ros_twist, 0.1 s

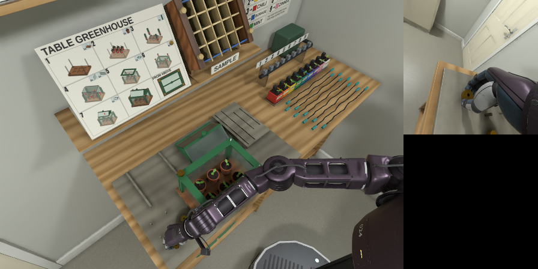R 611 137 27, 0 -1 -100, 87 49 0, 17, tips 13 24 104, 20 54 105, 5 52 105, -8 34 49, -18 33 44. Base. Camera 470 301 926, 20 -57 -80, -94 -35 2

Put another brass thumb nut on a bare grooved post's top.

twist: {linear: {x: -0.001, y: 0.000, z: 0.084}, angular: {x: 0.00, y: 0.00, z: 0.00}}
gripper: {position: 0.002}
thumb: {thumb_x: 0.000, thumb_y: 0.000, thumb_z: 0.000}
index: {index_x: 0.000, index_y: 0.000, index_z: 0.000}
middle: {middle_x: 0.000, middle_y: 0.000, middle_z: 0.000}
ring: {ring_x: 0.001, ring_y: 0.009, ring_z: -0.017}
little: {little_x: -0.003, little_y: 0.010, little_z: -0.006}
cmd_vel: {linear: {x: 0.000, y: 0.000}, angular: {z: 0.00}}
